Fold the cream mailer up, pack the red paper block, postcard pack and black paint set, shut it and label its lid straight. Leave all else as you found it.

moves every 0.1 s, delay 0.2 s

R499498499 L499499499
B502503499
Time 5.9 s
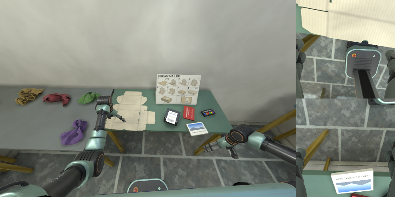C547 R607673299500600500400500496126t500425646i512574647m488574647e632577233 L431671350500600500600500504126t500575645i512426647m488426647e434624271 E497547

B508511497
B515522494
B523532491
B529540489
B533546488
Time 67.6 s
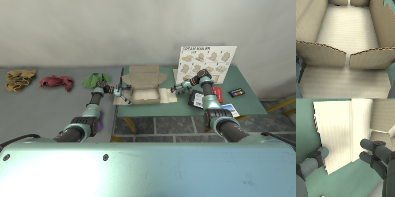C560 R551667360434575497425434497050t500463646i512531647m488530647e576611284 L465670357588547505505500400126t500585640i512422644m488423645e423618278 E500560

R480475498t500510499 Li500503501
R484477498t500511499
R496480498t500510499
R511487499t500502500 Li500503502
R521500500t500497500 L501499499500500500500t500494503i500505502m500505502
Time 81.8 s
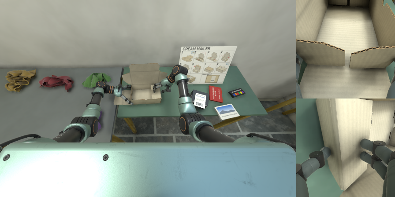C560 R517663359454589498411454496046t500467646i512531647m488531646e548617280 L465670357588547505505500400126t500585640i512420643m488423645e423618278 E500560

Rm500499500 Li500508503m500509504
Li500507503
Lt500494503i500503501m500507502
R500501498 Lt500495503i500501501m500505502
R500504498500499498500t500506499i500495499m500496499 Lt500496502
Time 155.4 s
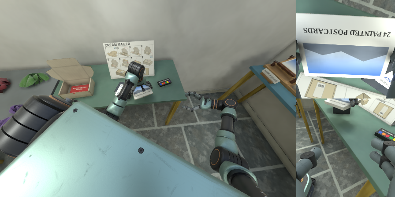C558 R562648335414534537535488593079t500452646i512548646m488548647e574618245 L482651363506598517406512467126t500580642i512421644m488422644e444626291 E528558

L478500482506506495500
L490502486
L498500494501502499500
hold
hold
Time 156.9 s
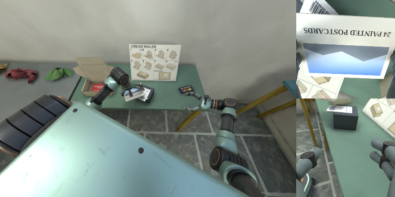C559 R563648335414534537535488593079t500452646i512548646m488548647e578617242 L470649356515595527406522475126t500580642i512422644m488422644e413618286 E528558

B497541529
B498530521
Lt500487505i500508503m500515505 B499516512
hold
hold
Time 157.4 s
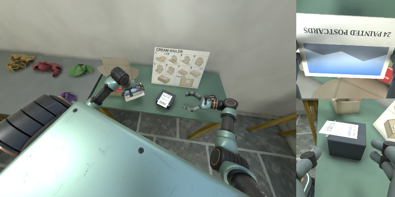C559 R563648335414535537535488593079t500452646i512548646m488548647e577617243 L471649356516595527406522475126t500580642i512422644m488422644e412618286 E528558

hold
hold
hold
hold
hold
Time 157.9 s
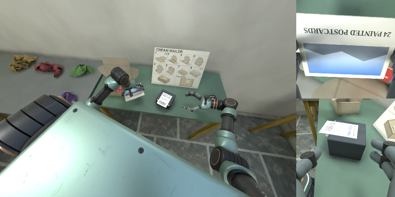C558 R562648336413534537535488593079t500452646i512548646m488548647e573617246 L469648357515595527406522475126t500580642i512422644m488422644e408618287 E528558

hold
hold
hold
L489502506500505503500
L478506514499509505500
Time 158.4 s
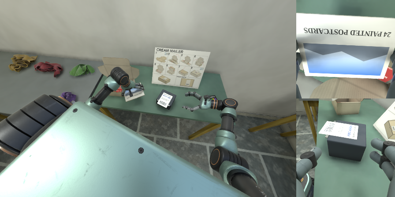C558 R562648336414534537535488593079t500452646i512548646m488548647e574617245 L470649357515595527406522475126t500580642i512422644m488422644e408618287 E528558

L472507519499511506500
L469506520499512507500
L467503520499512507500
L467500520499510507500
L467497520499509506500
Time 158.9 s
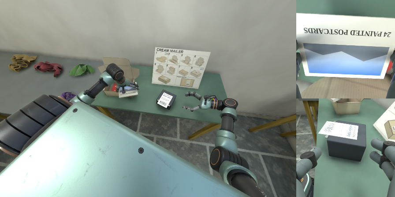C558 R563648336414534537535488593079t500452646i512548646m488548647e574617245 L457652366509597523401511492126t500580642i512422644m488422644e400610293 E528558

L467495520500509505500
L469494518500507505500
L474494514500506504500t500488505i500507503m500516506
L486495507
L496497501
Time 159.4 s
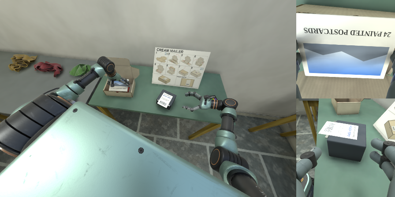C558 R563648336414534537535488593079t500452646i512548646m488548647e574617245 L439651377503598521400501509126t500580642i512422644m488422644e392598300 E528558

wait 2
Li500505502m500514505
hold
L501498498
hold
L501498498
hold
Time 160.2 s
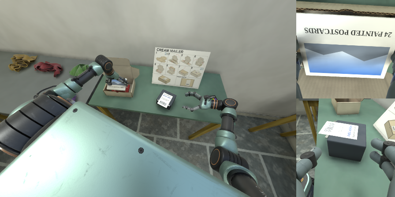C558 R563648336414534537535488593079t500452646i512548646m488548647e574617245 L437651379503598521401500510126t500581642i512422644m488423645e390595301 E528558

hold
L499506507494500501500
L500514514487500502500
L503519515486500502500
L503522512488500501500
L502523505493500501500
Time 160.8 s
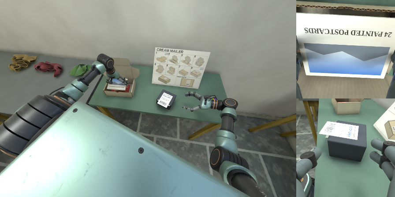C558 R563648336414534537535488593079t500452646i512548646m488548647e574617246 L436654382501599511401500510126t500581642i512422644m488423645e400602305 E528558

L501523499
L500520497
L500516498
L500513499
L501509499
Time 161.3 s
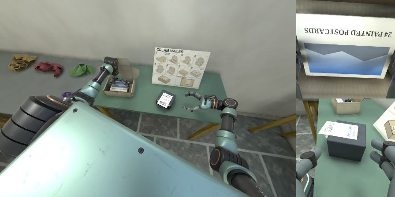C558 R562648335414534537535488593079t500452646i512548646m488548647e574618245 L437667385500600499401500510126t500581642i512422644m488423645e413609309 E528558

L500503499
hold
hold
L500500499
Lt500490504i500503501m500511504
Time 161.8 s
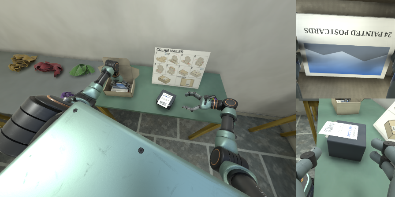C558 R562648336414534537535488593079t500452646i512548646m488548647e574617245 L437672385500600500401500510126t500581642i512422644m488423645e415610308 E528558

Lt500497502i500501501m500504502
L500499499t500501500i500499500m500499500
L500498499t500502499i500498499m500498499
Lt500503498i500497498m500498498
Lt500504497i500496497m500497497
L500496499t500507494i500492494m500492494
L500486498t500505496i500495496
L500475498501500500500t500502498i500496498m500495497
L500467496503500499500
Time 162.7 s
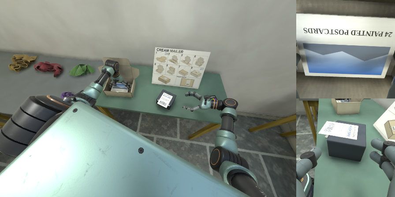C558 R562648336414534537535488593079t500452646i512548646m488548647e574617245 L437671385500600500401500510126t500587638i512416641m488417641e415610308 E528558

L500464492506500500500i500499500
L502468486513500501500
L508474480518499501500
L521485483516498504500
L533495491511496507500
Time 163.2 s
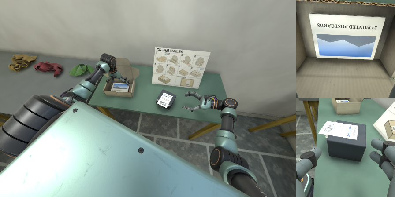C558 R562648335414534537535488593079t500452646i512548646m488548647e574617245 L437655382499599511401498510126t500589636i512412638m488412638e402604304 E528558

L539495496508493508500
L537489495506490507500
L532485492505489505500
L525483490505490504500
L515488492503494503500
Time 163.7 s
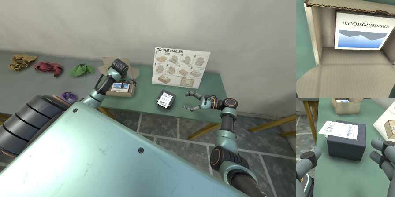C558 R562648336414534537535488593079t500452646i512548646m488548647e574617245 L453650377486594531401486498126t500589636i512412638m488412638e417618297 E528558

L505495496501498501500
hold
hold
hold
L500499499
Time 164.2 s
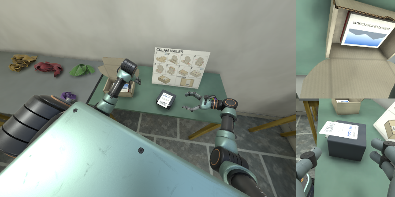C558 R562648336414534537535488593079t500452646i512548646m488548647e574617245 L460645375479592534402483488126t500589636i512412638m488412638e431623295 E528558

L500499499
L500499500
hold
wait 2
L500499499 B501500498
B502499490
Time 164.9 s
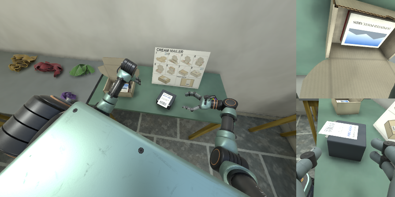C558 R562648336414534537535488593079t500452646i512548646m488548647e574617245 L460645375479592533402483488126t500589636i512412638m488412638e431623295 E528558

B505498477
B508498464
B510497453
B512496444
B514495437
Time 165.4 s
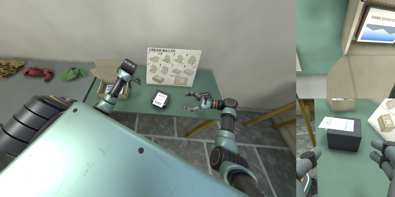C558 R563648336414534537535488593079t500452646i512548646m488548647e574617247 L460645375480592534402483488126t500589636i512412638m488412638e430623294 E528558

B515495430
B516494426
B516494426
B516494425
B515495430
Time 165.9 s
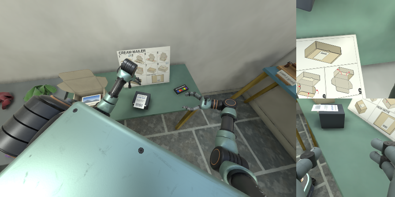C558 R563648336414534537535488593079t500452646i512548646m488548647e573617247 L460645375479592533402483488126t500589636i512412638m488412638e428623292 E528558

B514495437
B512495441
B510496452
B508497461
B506499474
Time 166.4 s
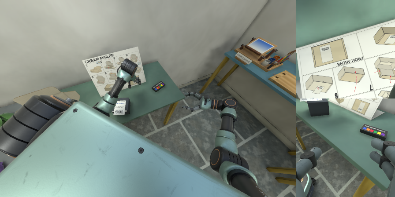C558 R562648335414534537535488593079t500452646i512548646m488548647e573618246 L460645375479592533402482488126t500589636i512412638m488412638e429623293 E528558

B503500487
hold
hold
hold
hold
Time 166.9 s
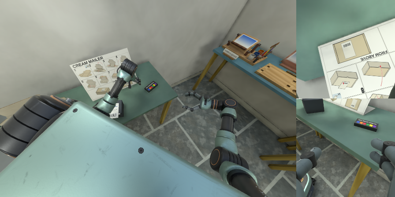C558 R562648335414534537535488593079t500452646i512548646m488548647e574618245 L460645375479592533402482488126t500589636i512412638m488412638e431623295 E528558

hold
L508505507499494497500t500496503i500506504m500505504
L516512515497488493500
L525517521496484491500t500496503m500506504
L531519524495482490500t500496503
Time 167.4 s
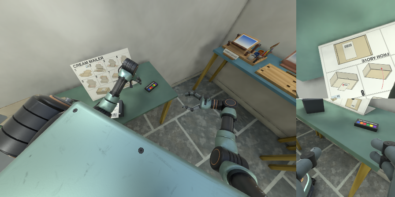C558 R562648336414534537535488593079t500452646i512548646m488548647e574617245 L462647377481593531403486482126t500587638i512415640m488414640e433623296 E528558

L536517522494481490500t500497502i500504502m500505502
L539515518494481490500i500501500m500501500
L537511513495484491500
L534508508495487493500
L536506505494487494500
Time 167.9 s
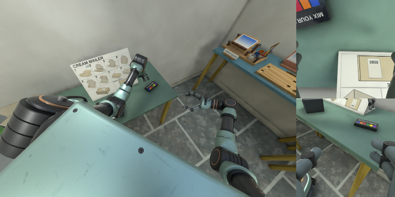C558 R562648335414534537535488593079t500452646i512548646m488548647e574618245 L481658388490598514413498450126t500583641i512420643m488420643e452617308 E528558

L541505504493486494500
L539503502494488494500
L531501500496491496500
L515500499498495498500
L504499499
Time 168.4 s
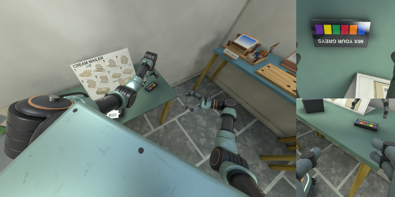C558 R562648335414534537535488593079t500452646i512548646m488548647e573618245 L502661391499600501427500431126t500582641i512419642m488419642e467607317 E528558

L499499498
hold
L499500499
L499509499
L499519499
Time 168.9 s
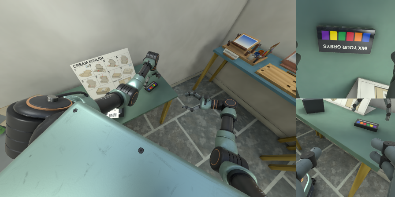C558 R562648335414534537535488593079t500452646i512548646m488548647e574618245 L505661391500600500430500429126t500582641i512419642m488419642e470604319 E528558

L499521498
L500519499
L500518499
L499515499
L499508498
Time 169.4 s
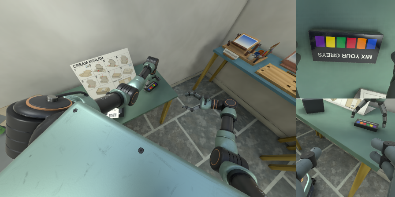C558 R562648335414534537535488593079t500452646i512548646m488548647e574618245 L505671391500600500430500429126t500582641i512419642m488419642e470604319 E528558

hold
hold
hold
L500499499
Lt500497502i500502502m500503502
Lt500496502i500503502
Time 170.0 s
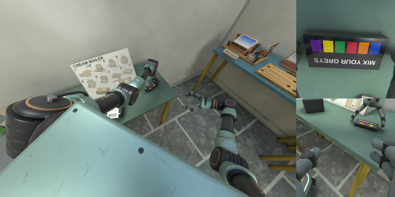C558 R562648335414534537535488593079t500452646i512548646m488548647e574618245 L504675391500600500430500429126t500582641i512419642m488419642e470604319 E528558

Lt500496503i500504503m500503503
Lt500496502i500505503m500504502
Lt500497502i500505503m500505503
Lt500496502i500507502m500507502
Lt500497501i500507501
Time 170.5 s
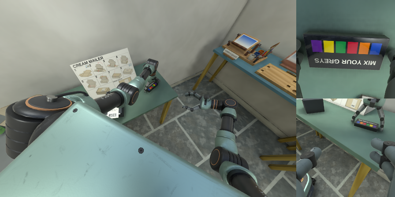C558 R562648335414534537535488593079t500452646i512548646m488548647e574618245 L505675391500600500429500429126t500578644i512423645m488423645e470603319 E528558

Lt500496500m500504500
Lt500497500i500504500m500505500
Lt500496500i500504500
Lt500495500i500504500m500505500
Lt500495500i500501500m500504500
Lt500497500i500498500m500504500
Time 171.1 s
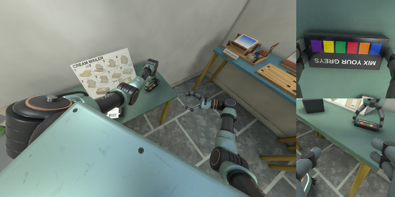C558 R562648335414534537535488593079t500452646i512548646m488548647e574618245 L505675391500600500429500429121t500571646i512433647m488433647e470603319 E528558

Lt500497502i500502501m500502501
Lt500491503i500508502m500507502
Lt500484504i500513502m500513503
L499498499t500483503i500513502m500514503
L499495499i500513502m500514502
L499490499
L500482498i500513502m500514502
L500477498
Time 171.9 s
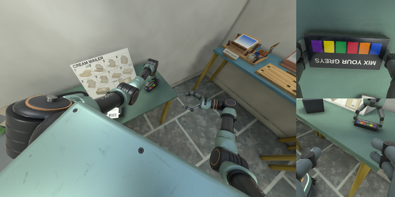C558 R562648335414534537535488593079t500452646i512548646m488548647e574618245 L504674391500600500429500429115t500567646i512435647m488435647e470603319 E528558

L500484498
L499493499
hold
hold
L500485497501502499500
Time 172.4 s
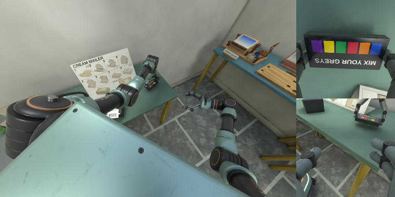C558 R562648335414534537535488593079t500452646i512548646m488548647e574618245 L504667391500600500429500429115t500567646i512435647m488435647e469605319 E528558

L500473495503506499500
L501477489506514499500
L502487484509521498500
L501491480510524498500
L499490478511525499500
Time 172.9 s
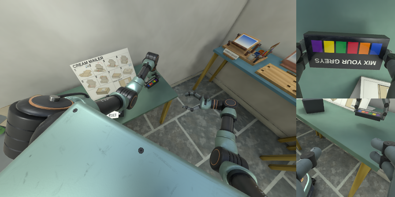C558 R562648335414534537535488593079t500452646i512548646m488548647e574618245 L505660389501600505422504438115t500567646i512435647m488435647e468609314 E528558

L497487476512525500500
L496484474512524501500
L493481471513524501500
L490478468513523502500
L487475465514523503500
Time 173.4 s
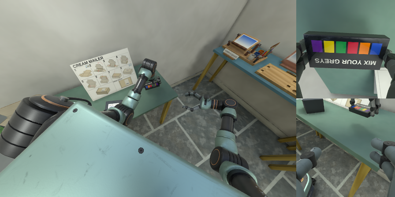C558 R562648335414534537535488593079t500452646i512548646m488548647e574618245 L504654377510597524403514482115t500567646i512435647m488435647e462622296 E528558

L485472465514522503500
L484473468512519503500
L486477473510515503500
L492486485506508502500
hold
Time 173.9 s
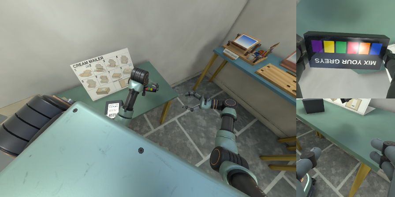C558 R562648336413534537535488593079t500452646i512548646m488548647e574617245 L497640360520589542404509527115t500567646i512435647m488435647e454630275 E528558

hold
hold
hold
B499502505
B498505515
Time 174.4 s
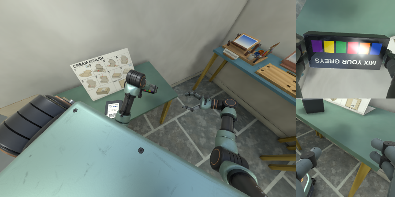C558 R562648336414534537535488593079t500452646i512548646m488548647e574617245 L495637356521587545406505534115t500567646i512435647m488435647e452630271 E528558

B496509525
B494513535
B493516544
L497499499 B491518552
B490521559
